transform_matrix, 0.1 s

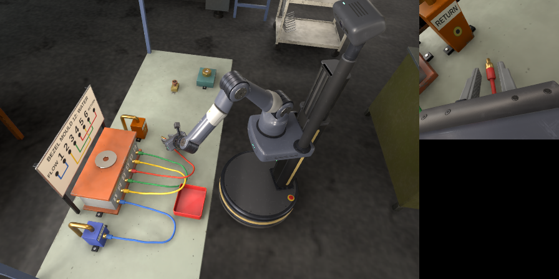R 630 7 885, 47 -68 -57, -82 -57 0, 32. Base. Camera 587 869 1975, -13 -60 -79, -99 16 4
matrix: 0.319 -0.825 0.466 0.630 -0.472 -0.565 -0.677 0.007 0.822 -0.004 -0.570 0.885; gripper: 0.032
base: 0.000 0.000 0.000

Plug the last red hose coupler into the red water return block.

matrix: 0.316 -0.830 0.460 0.634 -0.474 -0.558 -0.681 0.003 0.822 -0.003 -0.570 0.871
